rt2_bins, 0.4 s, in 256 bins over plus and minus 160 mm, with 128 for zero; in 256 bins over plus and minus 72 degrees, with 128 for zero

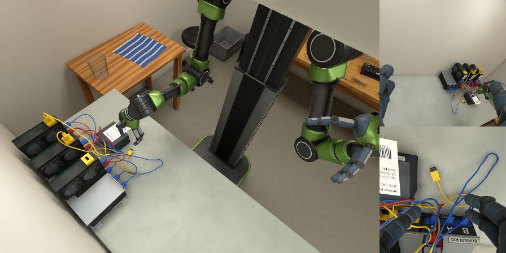R 535 -257 1026, 21 5 -98, -23 97 0, 59, tips 0 -39 145, 12 38 146, -12 38 147. L 366 352 1466, 81 -50 -29, -40 -85 34, 126, tips 0 75 145, 12 -74 147, -12 -74 147. Base. Camera 804 247 1934, -46 -32 -83, -65 76 7

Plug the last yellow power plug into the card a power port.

0 137 132 78 124 143 137 134 128 128 128 128 128 128 128 128 128 129 128 128 128 128 128 0 128 128 128 128 128 128 128 128 128 128 128 128
